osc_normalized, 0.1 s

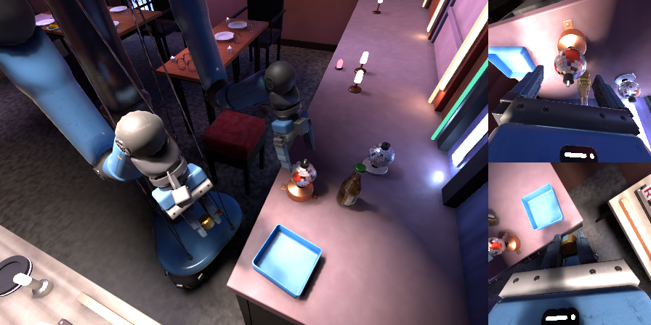R 508 -193 209, 44 2 -90, -15 -98 -10, 29. L 543 133 157, 38 -7 -92, 18 98 0, 94. Base. Camera 733 -319 659, -44 50 -74, 79 61 -5

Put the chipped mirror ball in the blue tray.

[0.000, 0.000, 0.000, 0.000, 0.000, 0.000, 1.00, 0.021, -0.004, -0.055, 0.000, 0.000, 0.000, -1.00, 0.000, 0.000, 0.000]
